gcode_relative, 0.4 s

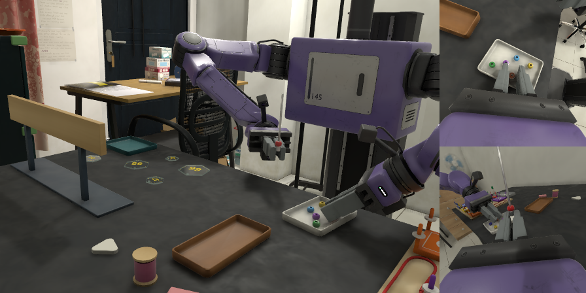R 458 45 86, 68 73 0, 73 -68 0, 9. L 494 200 24, 18 -72 -67, -97 -24 0, 20. Camera 1087 475 320, -70 -66 -29, -70 72 4

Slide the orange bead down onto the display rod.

T1 G91 G1 X0.0 Y0.0 Z0.0 A0.0 B0.0 C0.0 S0.4
T2 G91 G1 X0.2 Y0.3 Z8.7 A0.0 B0.0 C0.0 S8.0
